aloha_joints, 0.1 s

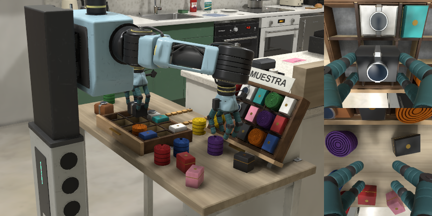R joints 87 70 -104 124 -100 77 -35, 383 -256 120, 0 0 -100, 1 -100 0, 44, tips 19 -30 131, 19 30 131, -19 30 131, -19 -30 131. L joints 93 60 -115 139 -107 74 -9, 303 179 115, 0 0 -100, 0 -100 0, 63, tips 19 39 131, 19 -40 131, -19 -40 131, -19 39 131. Torso joints 702. Base. Camera -555 -1282 662, 53 79 -32, 83 -55 1
[1.619, 1.053, -2.010, 2.433, -1.866, 1.299, -0.154, 0.56, 0.019, 0.039, 0.131, 0.019, -0.040, 0.131, -0.019, -0.040, 0.131, -0.019, 0.039, 0.131, 1.517, 1.213, -1.815, 2.157, -1.751, 1.338, -0.616, 0.39, 0.019, -0.030, 0.131, 0.019, 0.030, 0.131, -0.019, 0.030, 0.131, -0.019, -0.030, 0.131, 0.702, 0.000, 0.000, 0.000]

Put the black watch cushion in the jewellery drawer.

[1.551, 1.019, -2.052, 2.388, -1.963, 1.252, -0.140, 0.43, 0.019, 0.030, 0.130, 0.019, -0.026, 0.130, -0.019, -0.026, 0.130, -0.019, 0.026, 0.130, 1.517, 1.213, -1.815, 2.157, -1.751, 1.338, -0.616, 0.39, 0.019, -0.030, 0.131, 0.019, 0.030, 0.131, -0.019, 0.029, 0.131, -0.019, -0.030, 0.131, 0.702, 0.000, 0.000, 0.000]
